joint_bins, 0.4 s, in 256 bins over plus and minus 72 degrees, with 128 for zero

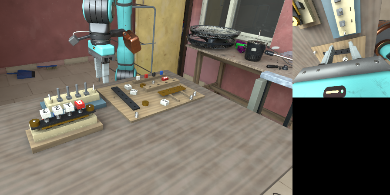R joints 53 7 98 0 76 -128, 459 -526 107, -1 0 -100, -97 26 1, 46. Camera 1017 -971 402, -55 69 -47, 77 64 5

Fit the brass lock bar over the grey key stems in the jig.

110 123 134 128 127 146 108
